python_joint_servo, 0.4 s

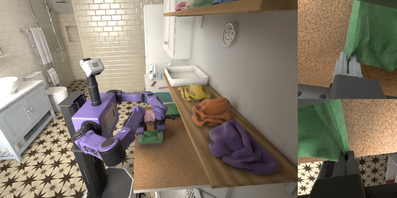R joints 115 41 80 129 -39 -104 105, 343 -91 938, 1 -4 -100, 23 -97 4, 5. L joints 87 8 104 84 42 126 45, 474 -60 938, 1 -4 -100, -23 97 -4, 7. Torso joints 663. Base. Camera 493 -839 1647, -10 88 -47, 100 9 -3
right.servo_j([2.006, 0.711, 1.400, 2.256, -0.687, -1.812, 1.838])
right.gripper.move(0.005)
left.servo_j([1.526, 0.138, 1.813, 1.468, 0.728, 2.193, 0.778])
left.gripper.move(0.007)
torso.move(0.663)
base.move(0.000, 0.000, 0.000)

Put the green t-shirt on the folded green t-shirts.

right.servo_j([2.131, 0.606, 1.421, 2.211, -0.527, -1.909, 1.824])
left.servo_j([1.527, 0.255, 1.909, 1.628, 0.738, 2.224, 0.902])
left.gripper.move(0.004)
